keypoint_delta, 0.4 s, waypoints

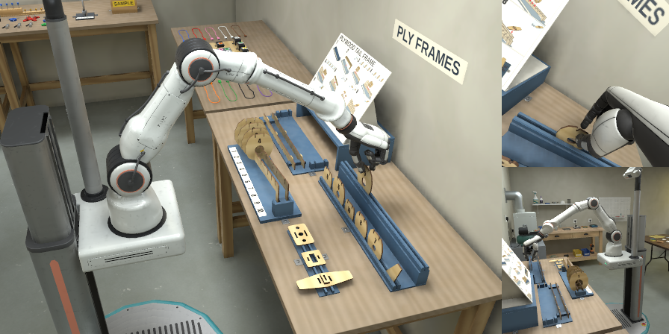R 375 895 1318, 10 100 1, 98 -10 18, 3, tips 21 49 177, 22 84 178, 9 61 106, -14 57 94, -31 55 85. Base. Camera 1051, 0 56 83, 100 0 0

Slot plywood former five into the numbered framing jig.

R499503500506499501497500500t500506500i500495500m500500500r500500499l500501499 B500500500
